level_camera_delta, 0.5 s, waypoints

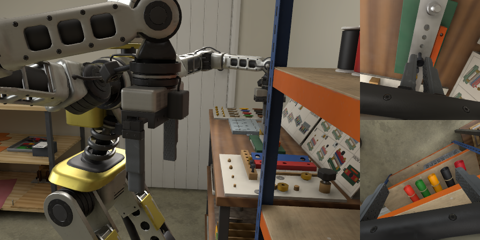R -33 178 432, 0 100 0, 33 0 94, 110. L 347 288 1184, 1 100 0, 100 -1 -7, 11. Base. Camera 399, 0 24 97, 100 -2 0

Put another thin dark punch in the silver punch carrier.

R500500500 L500524500500500500489 B500500500
